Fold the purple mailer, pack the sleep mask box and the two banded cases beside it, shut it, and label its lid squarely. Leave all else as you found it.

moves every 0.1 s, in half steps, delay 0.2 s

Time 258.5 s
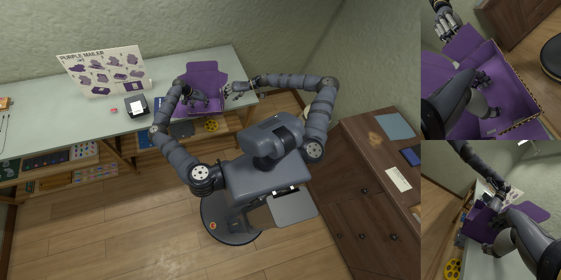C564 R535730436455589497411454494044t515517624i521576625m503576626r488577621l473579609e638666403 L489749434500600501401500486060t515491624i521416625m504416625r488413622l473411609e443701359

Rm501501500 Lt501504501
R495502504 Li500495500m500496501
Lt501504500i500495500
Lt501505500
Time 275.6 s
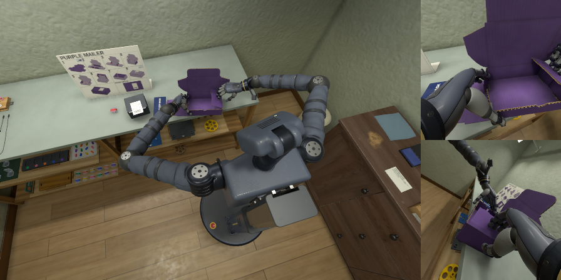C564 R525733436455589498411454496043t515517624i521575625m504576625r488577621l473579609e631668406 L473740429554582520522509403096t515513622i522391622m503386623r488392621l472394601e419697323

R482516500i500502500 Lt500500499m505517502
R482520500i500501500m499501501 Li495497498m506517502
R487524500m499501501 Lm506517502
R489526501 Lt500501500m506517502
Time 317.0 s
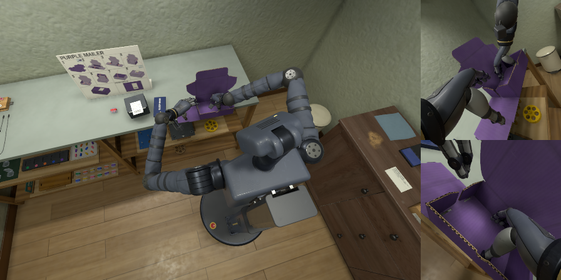C564 R515749433499600501455498589092t515493624i521600625m504600625r488600622l472600605e596658407 L478733413531586540444550434096t515511623i521395624m504395625r487396622l473400604e434735310

L483516475504464498500
Rt500501500 L483516475504464498500
L485514474502464499500
L484514476502464499500
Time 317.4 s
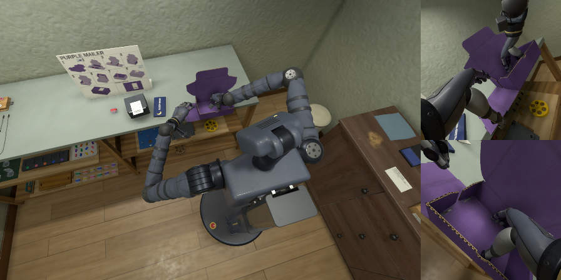C564 R515749433499600501455498589092t515493625i521600625m504600625r488600622l472600605e596658407 L474736407520585549465553423096t515512623i521395624m504394625r487393621l472395602e435737296

L484516476502464499500
L484516476502464499500
L484516476502464499500
L484516476504464498500
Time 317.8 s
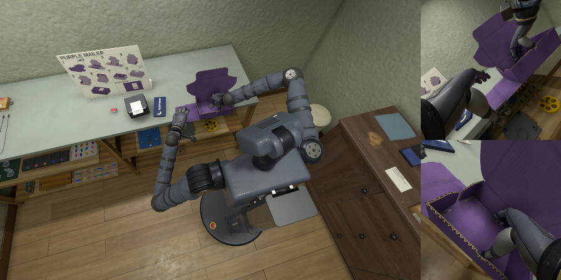C564 R515749433499600501455498589091t515494624i521600625m504600625r488600622l472600605e596658407 L470739402507583555487555417096t515512623i521394624m504394625r487393621l472395602e445745286

L484518476504466500500
L487522477507470501500
L494532478516480501500
L500544478527492505500
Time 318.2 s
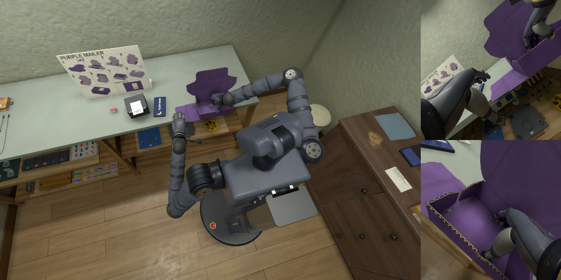C564 R515749433499600501455498589091t515494624i521600625m504601625r488600622l472600605e596658407 L466742396493581558509558419096t515512623i521394624m504394625r487393621l472395602e463755280

L503554479534498506500
L506556480537500507500
L507560481537500507500
Rt501500500 L503564483536500505500
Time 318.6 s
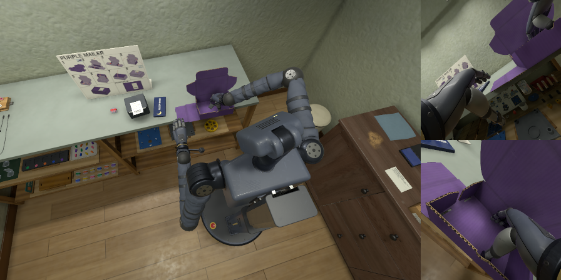C564 R515749433499600501455498589091t515494624i521600625m504601625r488600622l472600605e596658407 L465751392487567573512574434096t515512623i521394624m504394625r487393621l472395602e480755265

Rm500499500 L496574491536504505500
L491586500534506506500
L488564521524504504500
L488526544
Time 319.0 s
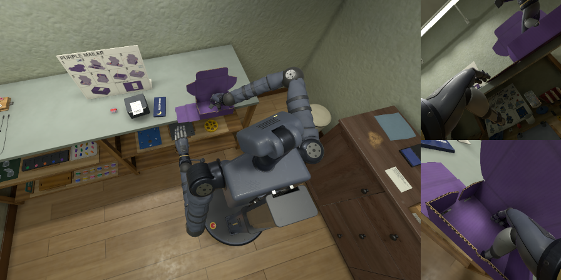C564 R515749433499600501455498589092t515494624i521600625m504601625r488600622l472600605e596658407 L465766390486545588507589456096t515512623i521394624m504394625r487393621l472395602e488754259

L489502552
L491498542500502500500
L494484525
L496466511
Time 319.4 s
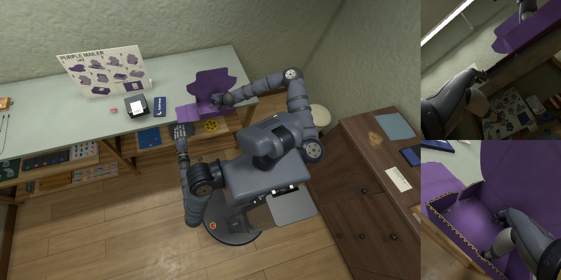C564 R515749433499600501455498589092t515493624i521600625m504600625r488600622l472600605e596658407 L463771398486537592506593463096t515512623i521394624m504394625r487393621l472395602e485758269

Rt500501500 L499468503
hold
Lm500499500
hold
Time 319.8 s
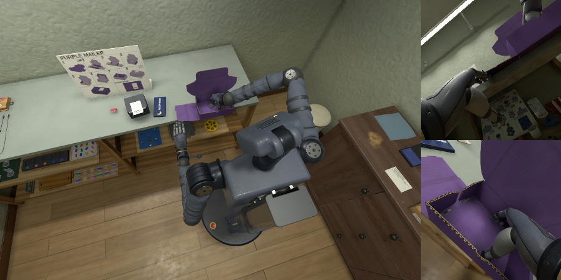C564 R515749433499600501455498589091t515493624i521600625m504600625r488600622l472600605e596658407 L462766400487538592506593463096t515512623i521394624m504394625r487393621l472395602e483758271

Rt499500500 L500500500
hold
hold
Rm499500501
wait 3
Rt500501501
L497494499t500489501i500512501m500506500r500507500l500505503
L491482500t500483501i500517501m500512500r500512500l500509505
L487472502496500500500t500485501i500515501m500512500r500512500l500509504
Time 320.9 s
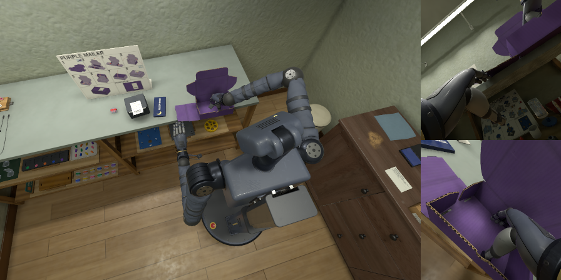C564 R515749433499600502454498589091t515493625i521600625m504600626r488600622l472600605e596658407 L462766400487537592506593463096t515512623i521395624m504394625r487394621l472395602e483758271

L495460503488500499500t500487500i500513500m500512500r500512500l501510504
Rm501500500 L502454504481500498500t500487500i500513500m500512500r500512500l501508503
Rm501500499 L507452506479500497500t500488500i500510500m500512500r500512500l500511502
Rt500500499 L510452506476500496500t500496500m500510500r500511500l500509501
